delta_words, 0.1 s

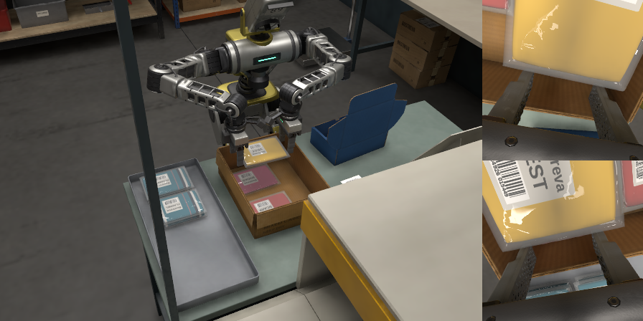R -15 1056 1223, 1 100 0, 35 0 -94, 60. L 158 1055 1286, -1 100 -1, -35 0 94, 60. Base. Camera 1200, 0 66 75, 100 0 0

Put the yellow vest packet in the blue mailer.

R right 23 up 1 away 17 tipright 1 L right 11 up 1 away 16 tipleft 1 close 1 B500500500
